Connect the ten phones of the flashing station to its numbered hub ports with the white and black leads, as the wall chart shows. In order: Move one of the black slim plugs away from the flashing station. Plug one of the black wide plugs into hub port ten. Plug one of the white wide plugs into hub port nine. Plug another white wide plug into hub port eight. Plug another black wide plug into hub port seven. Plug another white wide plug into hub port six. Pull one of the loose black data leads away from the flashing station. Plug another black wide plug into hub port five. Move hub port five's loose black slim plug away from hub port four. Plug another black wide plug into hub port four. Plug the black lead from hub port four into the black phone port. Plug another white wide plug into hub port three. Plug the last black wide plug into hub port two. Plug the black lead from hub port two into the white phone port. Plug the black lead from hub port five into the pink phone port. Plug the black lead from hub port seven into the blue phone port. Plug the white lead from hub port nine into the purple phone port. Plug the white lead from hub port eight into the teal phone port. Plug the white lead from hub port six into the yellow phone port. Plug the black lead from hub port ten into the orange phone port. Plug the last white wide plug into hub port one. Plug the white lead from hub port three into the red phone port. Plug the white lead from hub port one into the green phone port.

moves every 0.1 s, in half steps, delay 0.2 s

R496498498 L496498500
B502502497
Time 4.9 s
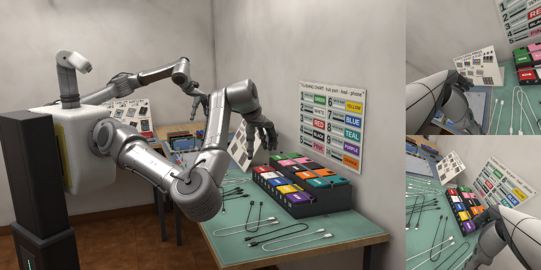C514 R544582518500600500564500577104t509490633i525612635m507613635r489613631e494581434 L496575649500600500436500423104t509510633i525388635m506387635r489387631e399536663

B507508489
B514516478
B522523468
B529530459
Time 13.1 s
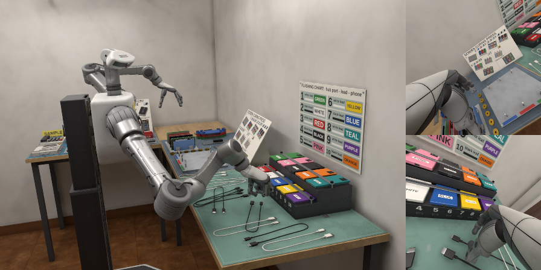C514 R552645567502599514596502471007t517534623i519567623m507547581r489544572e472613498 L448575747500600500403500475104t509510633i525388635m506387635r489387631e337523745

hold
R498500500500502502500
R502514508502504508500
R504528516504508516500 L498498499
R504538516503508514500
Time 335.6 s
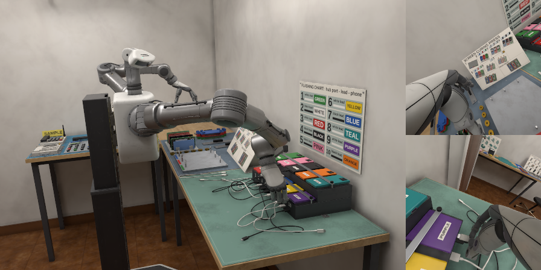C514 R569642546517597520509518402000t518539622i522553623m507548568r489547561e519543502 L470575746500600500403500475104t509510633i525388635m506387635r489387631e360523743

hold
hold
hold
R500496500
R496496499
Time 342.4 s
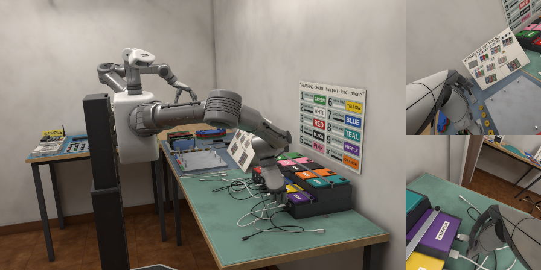C514 R569642546515594532509530405000t518539622i522553623m507548568r489547561e514542497 L471575746500600500403500475104t509510633i525388635m506387635r489387631e360523743

R506498501
hold
hold
hold
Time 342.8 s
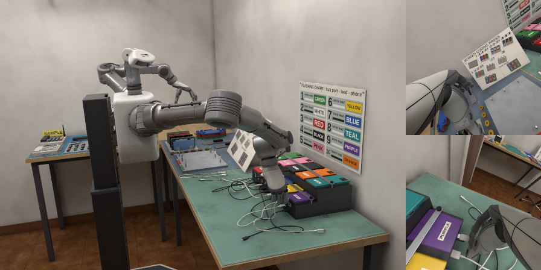C514 R569642546515594532509531405000t518539622i522553623m507548568r489547561e515543497 L470575746500600500403500475104t509510633i525388635m506387635r489387631e360523743

hold
hold
R500496500
R494496499
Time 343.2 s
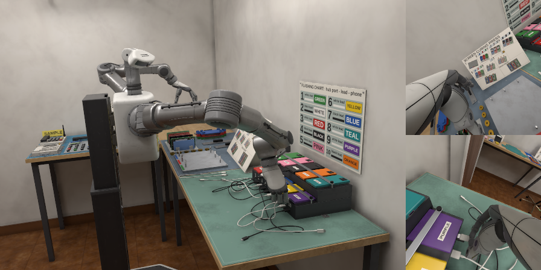C514 R569642546515594532509531405000t518539622i522553623m507548568r489547561e515543497 L471575746500600500403500475104t509510633i525388635m506387635r489387631e360523744

R494496499497502505500
R496496499495506512500
R500494502493508514500
R503496503493506512500
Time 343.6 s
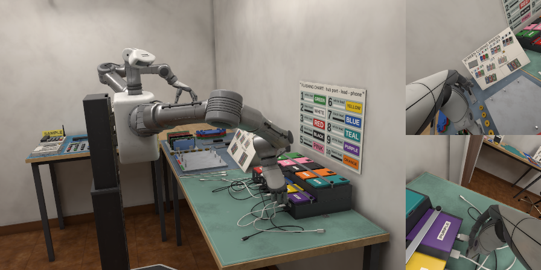C514 R569642546513594530507530405000t518539622i522553623m507548568r489547561e515542497 L471575746500600500403500475104t509510633i525388635m506387635r489387631e360523744

R503498503496502507500
hold
R500498500
hold
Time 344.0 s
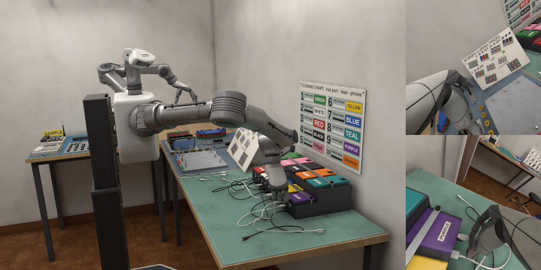C514 R569642546507596526502526403000t518539622i522553623m507548568r489547561e519543501 L471575746500600500403500475104t509510633i525388635m506387635r489387631e360523743

hold
R502498501
R506498501
R509498502
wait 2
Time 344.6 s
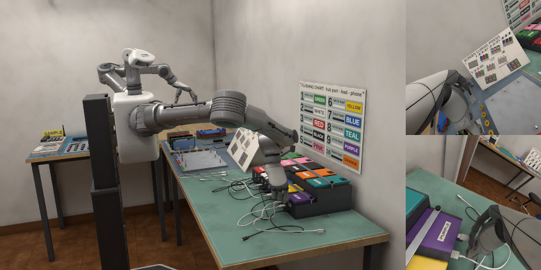C514 R569642546506596526502526403000t518539622i522553623m507548568r489547561e519543501 L471575746500600500403500475104t509510633i525388635m506387635r489387631e360523743

R509500502
hold
R509498502
hold
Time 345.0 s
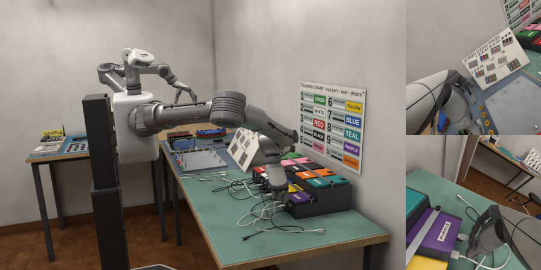C514 R569642546506596526502526403000t518539622i522553623m507548568r489547561e519543501 L470575746500600500403500475104t509510633i525388635m506387635r489387631e360523744

hold
R502498500
R496496499
R491490498494496501500
R491484496490494502500
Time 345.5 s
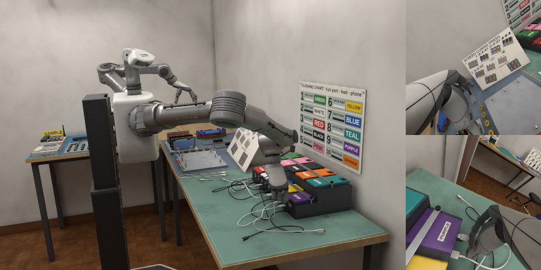C514 R569642546507596526502526403000t518539622i522553623m507548568r489547561e519543501 L471575746500600500403500475104t509510633i525388635m506387635r489387631e360523744

R495482497494494501500
R500484500
R508492500
R513500503
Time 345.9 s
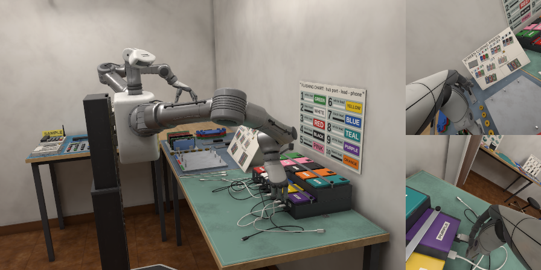C514 R569639546505597522506522403000t518539622i522553623m507548568r489547561e519542501 L471575746500600500403500475104t509510633i525388635m506387635r489387631e360523743

R509506502
R502508500
R498506499e506498509
R498504499
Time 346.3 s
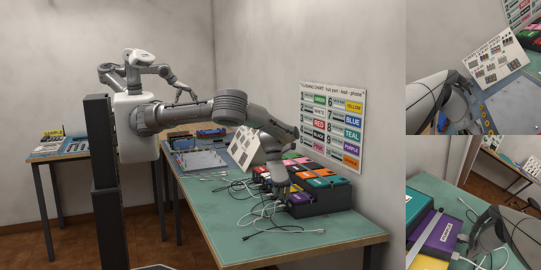C514 R571639546505597522505522403000t518539622i522553623m507548568r489547561e520542502 L471575746500600500403500475104t509510633i525388635m506387635r489387631e360523743

R498502500
R498502500
hold
hold
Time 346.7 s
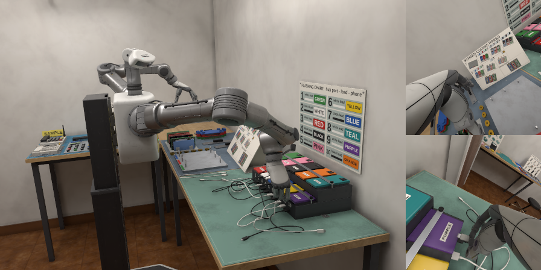C514 R570640546505597522506522403000t518539622i522553623m507548568r489547561e520542503 L471575746500600500403500475104t509510633i525388635m506387635r489387631e360524743

hold
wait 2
R500502498
R500504500
R498504500
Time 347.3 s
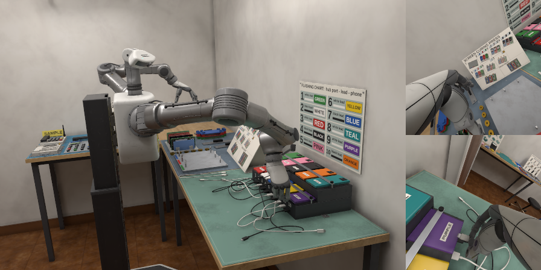C514 R570640546505597522506522403000t518539622i522553623m507548568r489547561e520542503 L471575746500600500403500475104t509510633i525388635m506387635r489387631e360524743

hold
hold
hold
hold
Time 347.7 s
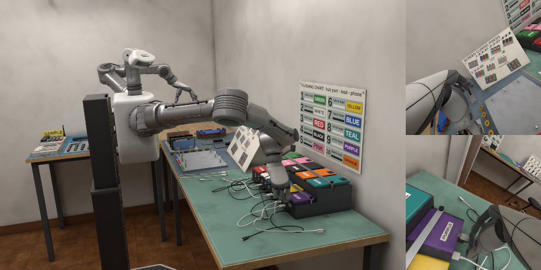C514 R570641546505597523506522403000t518539622i522553623m507548568r489547561e520542503 L471575746500600500403500475104t509510633i525388635m506387635r489387631e360524743

R500498498
R498494499499500502500
R491496498497500505500
R485498497497500507500
R485500497496498511500
R491502498496498511500
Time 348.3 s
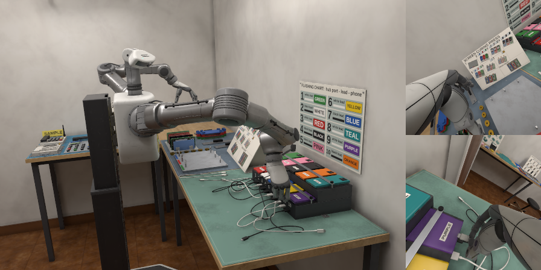C514 R570641546503598522505521402000t518539622i522553623m507548568r489547561e521542503 L471575746500600500403500475104t509510633i525388635m506387635r489387631e360524743

R498504499
R498504499
R498502499
hold
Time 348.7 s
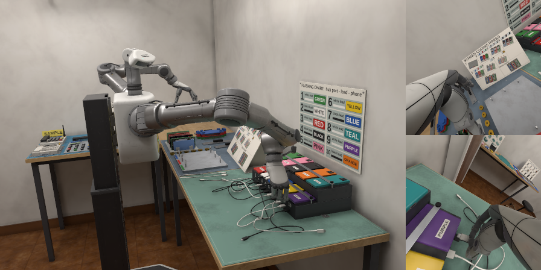C514 R568641546497598520505520402000t518539622i522553623m507548568r489547561e522543504 L471575746500600500403500475104t509510633i525388635m506387635r489387631e360524743

hold
hold
hold
R500498500499498494500
R500498500500498490500
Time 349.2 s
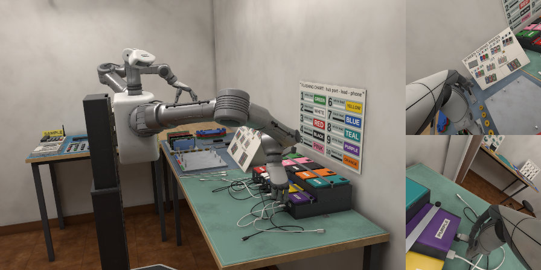C514 R568642545497598520505520402000t518539622i522553623m507548568r489547561e522543504 L471575746500600500403500475104t509510633i525388635m506387635r489387631e360524743

R500498500499498488500
R500498500499498488500
R500500500500498492500
hold
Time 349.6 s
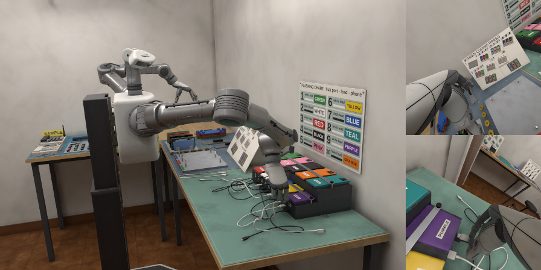C514 R569642546503598519507519402000t518539622i522553623m507548568r489547561e521542504 L471575746500600500403500475104t509510633i525388635m506387635r489387631e360524743

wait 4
R500498498
hold
R502498500
R504498501
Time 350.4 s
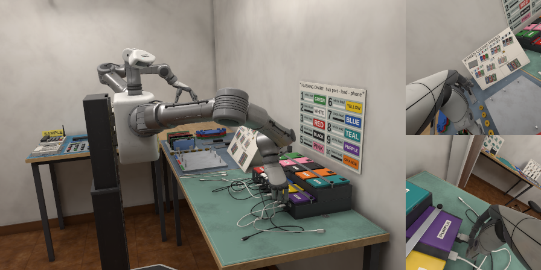C514 R569642546506598519509518402000t518539622i522553623m507548568r489547561e521542503 L471575746500600500403500475104t509510633i525388635m506387635r489387631e360524743

R504498501
R506498501
hold
R506500501
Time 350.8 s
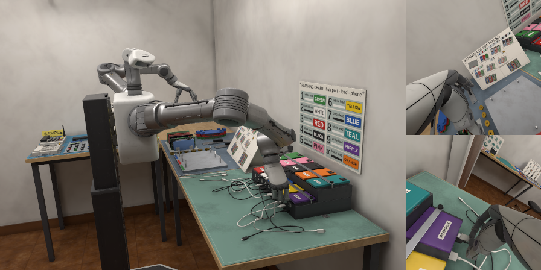C514 R569642546506598519509518402000t518539622i522553623m507548568r489547561e521542504 L470575746500600500403500475104t509510633i525388635m506387635r489387631e360524743

hold
hold
hold
hold
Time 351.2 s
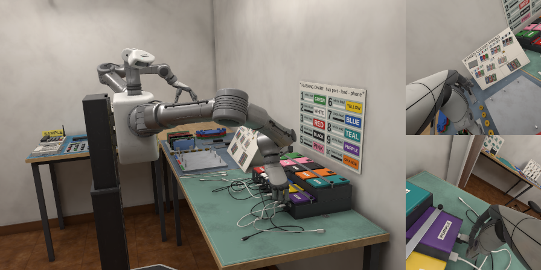C514 R569642546506598519509518402000t518539622i522553623m507548568r489547561e521543504 L471575746500600500403500475104t509510633i525388635m506387635r489387631e360524744

R498498500
R491498498502500500500
R490500494513498503500
R494502491526496506500
R496502491530496507500
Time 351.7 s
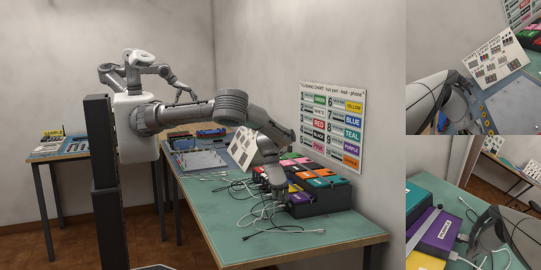C514 R569642546506598521509520402000t518539622i522553623m507548568r489547561e520542503 L471575746500600500403500475104t509510633i525388635m506387635r489387631e360524744

R500502492530496505500
R503502495521498503500
hold
hold
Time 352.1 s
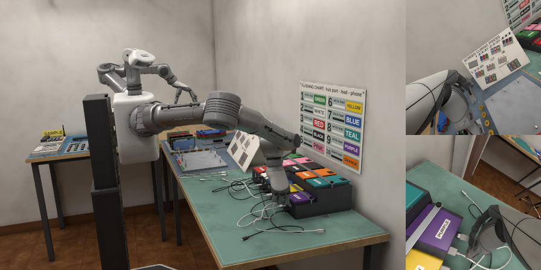C514 R568643545500592540510540409000t518539622i522553623m507548568r489547561e514543496 L470575746500600500403500475104t509510633i525388635m506387635r489387631e360524743

hold
hold
hold
hold
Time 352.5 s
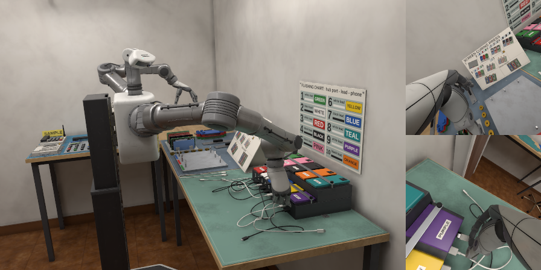C514 R569643545500591542510542410000t518539622i522553623m507548568r489547561e513544495 L471575746500600500403500475104t509510633i525388635m506387635r489387631e360524743

hold
R499496502500506500500
R497494503498512500500
R497496503498510500500
R498498500500504500500
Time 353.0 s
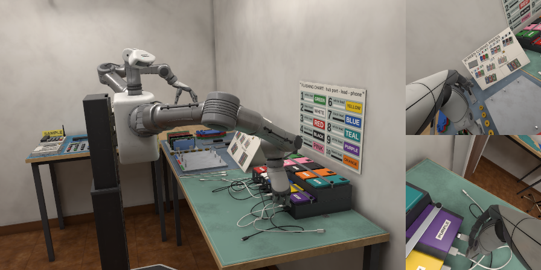C514 R569643545500591542509542410000t518539622i522553623m507548568r489547561e513544495 L471575746500600500403500475104t509510633i525388635m506387635r489387631e360524743

hold
hold
hold
R499500502
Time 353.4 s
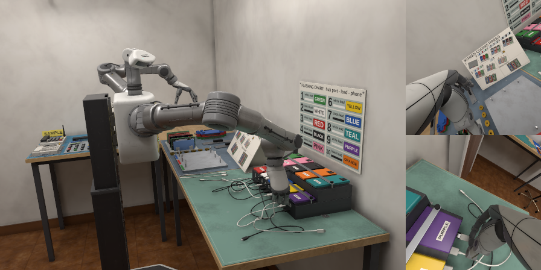C514 R569642546502591541504541409000t518539622i522553623m507548568r489547561e513544495 L471575746500600500403500475104t509510633i525388635m506387635r489387631e360524743

R500500502
R502498501
R502498501
R502498501
R504498501
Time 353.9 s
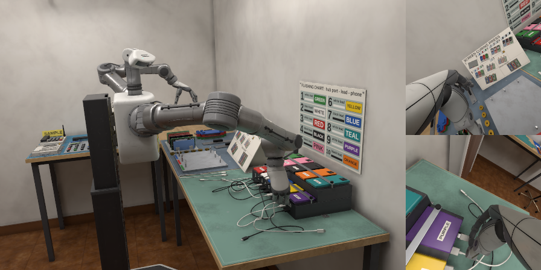C514 R569642546502591541504541409000t518539622i522553623m507548568r489547561e514544496 L471575746500600500403500475104t509510633i525388635m506387635r489387631e360524743

R507498503
R509498502
hold
hold
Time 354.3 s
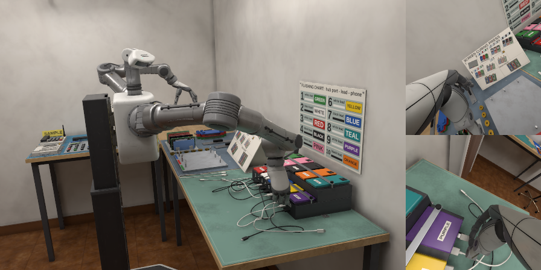C514 R569642546502591541504541409000t518539622i522553623m507548568r489547561e514544496 L470575746500600500403500475104t509510633i525388635m506387635r489387631e360524744

hold
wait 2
R500498500
R494498499500500498500
R491498498493500496500
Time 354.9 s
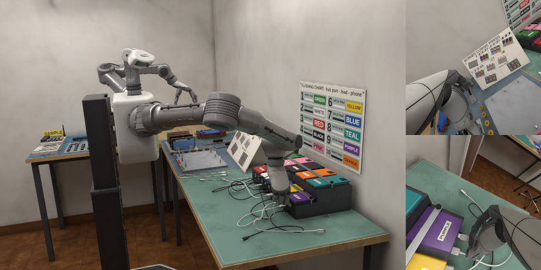C514 R569642546502591541504541409000t518539622i522553623m507548568r489547561e514544496 L470575746500600500403500475104t509510633i525388635m506387635r489387631e360524744

R491498498484498493500
R494498501482496492500
R499498502482496494500
R500498500489498496500e517494519
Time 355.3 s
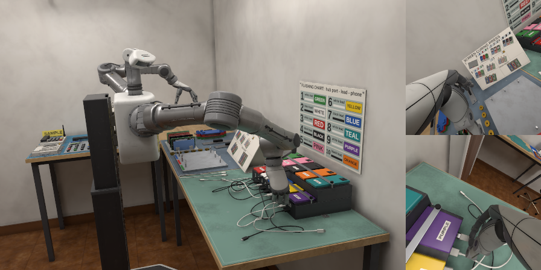C514 R569642546505593536506536407000t518539622i522553623m507548568r489547561e515543496 L471575746500600500403500475104t509510633i525388635m506387635r489387631e360524743

R500500500
hold
hold
hold
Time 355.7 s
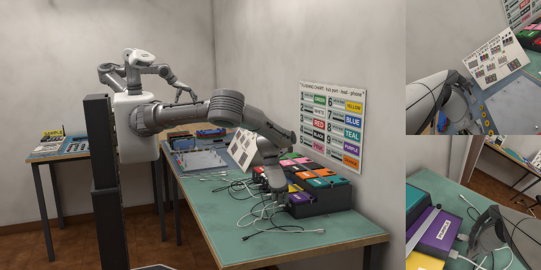C514 R569642546507596529509528404000t518539622i522553623m507548568r489547561e517542499 L471575746500600500403500475104t509510633i525388635m506387635r489387631e360524743

hold
hold
R501498494500484498500
R502498489499468496500
R503496487501464496500
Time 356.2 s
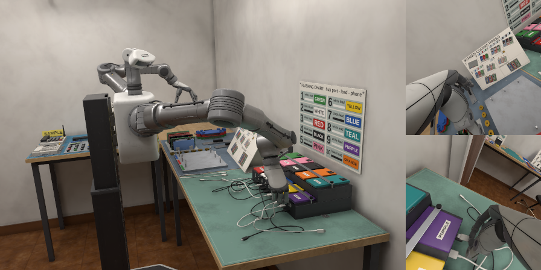C514 R569642545507596529510528405000t518539622i522553623m507548568r489547561e517542499 L471575746500600500403500475104t509510633i525388635m506387635r489387631e360524743

R505496488501466496500
R503498493501478498500
hold
hold
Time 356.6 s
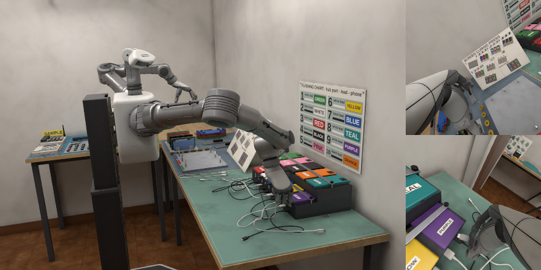C514 R570642543502595530535527410000t518539622i522553623m507548568r489547561e513541496 L471575746500600500403500475104t509510633i525388635m506387635r489387631e360524743

hold
R498498499
hold
hold
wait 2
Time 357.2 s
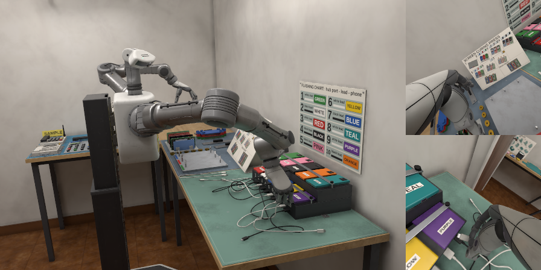C514 R570642543501595530536528411000t518539622i522553623m507548568r489547561e512541495 L471575746500600500403500475104t509510633i525388635m506387635r489387631e360524743

hold
R500500500
R502500501
R502500501
R502498501
R502498501
R503498503
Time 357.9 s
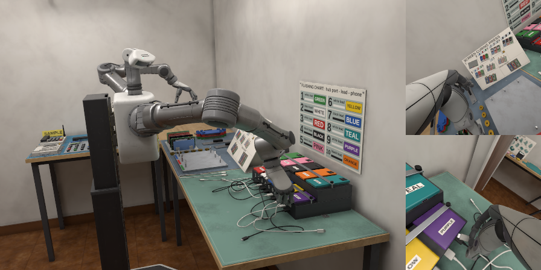C514 R571642543501595530536528411000t518539622i522553623m507548568r489547561e513542495 L471575746500600500403500475104t509510633i525388635m506387635r489387631e360524743

hold
hold
hold
hold
hold
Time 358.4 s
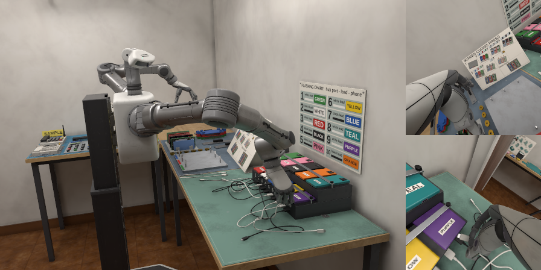C514 R571643543501595530536528411000t518539622i522553623m507548568r489547561e513542496 L471575746500600500403500475104t509510633i525388635m506387635r489387631e360524744

R496498501
R489498498
R487500499508508508500
R491500498514516517500
R496500499519518520500
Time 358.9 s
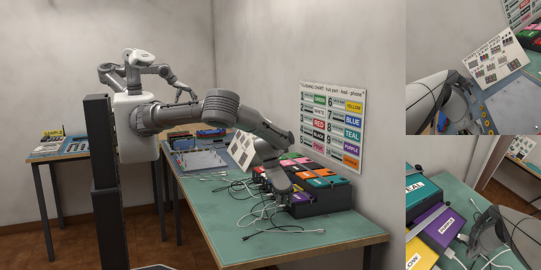C514 R569643544501595531535529411000t518539622i522553623m507548568r489547561e513541495 L471575746500600500403500475104t509510633i525388635m506387635r489387631e360523744

R500500502519516518500
R502500501512510509500
R500498500505504503500
R500496500
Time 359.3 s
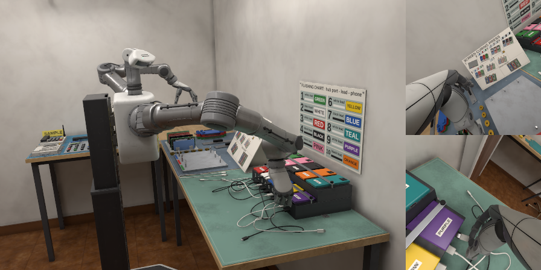C514 R569643544493590543519543412000t518539622i522553623m507548568r489547561e512543494 L471575746500600500403500475104t509510633i525388635m506387635r489387631e360524743

hold
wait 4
R500498500
hold
R502498501
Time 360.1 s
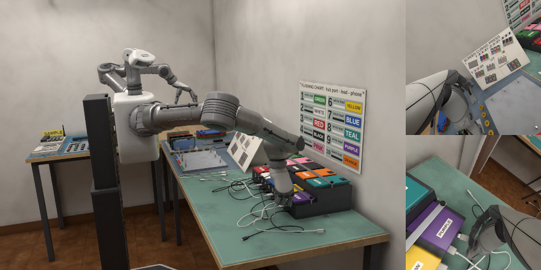C514 R569643544493590544518544412000t518539622i522553623m507548568r489547561e512544494 L471575746500600500403500475104t509510633i525388635m506387635r489387631e360524743

R502498501
R502498501
R504498501
R504498501
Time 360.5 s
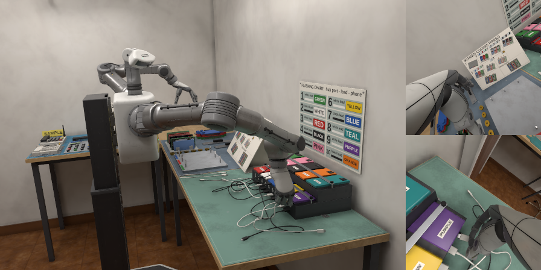C514 R570643544493590544518544412000t518539622i522553623m507548568r489547561e512544494 L471575746500600500403500475104t509510633i525388635m506387635r489387631e360524743

hold
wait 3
R502498501
hold
hold
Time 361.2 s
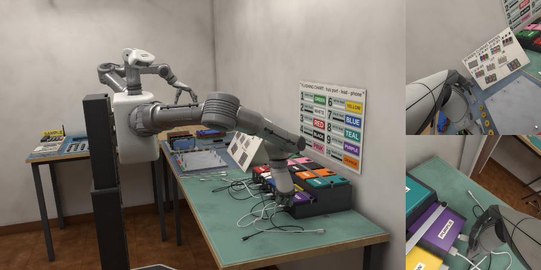C514 R570643544493590544518544412000t518539622i522553623m507548568r489547561e513544495 L471575746500600500403500475104t509510633i525388635m506387635r489387631e360524744

R501498504500508500500
R499498506498514500500
R500496508498518500500
R502496508498518500500
R502498508499516502500
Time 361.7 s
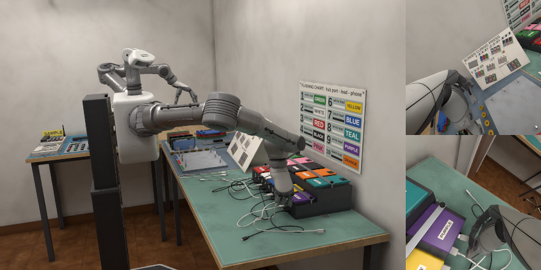C514 R570643545495590544513544411000t518539622i522553623m507548568r489547561e513544495 L471575746500600500403500475104t509510633i525388635m506387635r489387631e360524744

R504498507499514502500
R505498505498510500500
hold
R507498503
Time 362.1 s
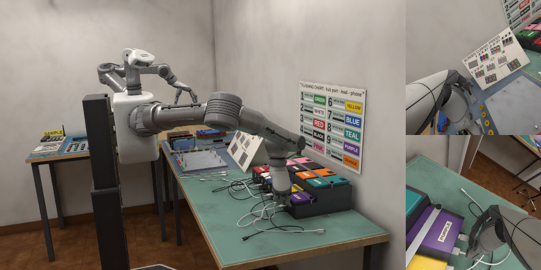C514 R570642546498590543502543410000t518539622i522553623m507548568r489547561e515544497 L471575746500600500403500475104t509510633i525388635m506387635r489387631e360523744

hold
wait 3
R511498504
R516498507
R518496508e511496512
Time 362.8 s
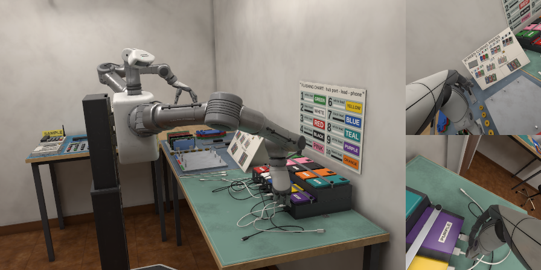C514 R570642546499591542500542409000t518539622i522553623m507548568r489547561e515544497 L471575746500600500403500475104t509510633i525388635m506387635r489387631e360523744

R516498507
hold
hold
R509498504
